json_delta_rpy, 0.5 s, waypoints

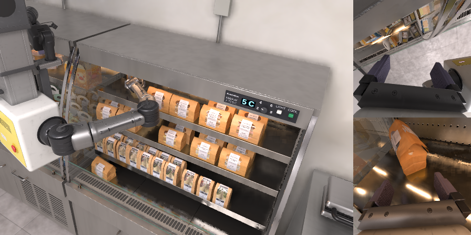R 670 38 1298, 62 64 -44, 72 -69 0, 94. L 288 357 1525, 14 -1 -99, -38 -92 -4, 94. Base. Camera -369 -1125 2065, 66 52 -54, 65 -76 6

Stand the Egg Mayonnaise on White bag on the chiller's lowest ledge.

{"right": {"position": {"x": 39.8, "y": 26.5, "z": -8.2}, "rotation": {"roll": 1.7, "pitch": -1.6, "yaw": 0.8}}, "left": {"rotation": {"roll": 0.1, "pitch": 0.1, "yaw": 0.0}}, "base": {"forward": 0.0, "left": -0.1, "turn_left": 0.0}}
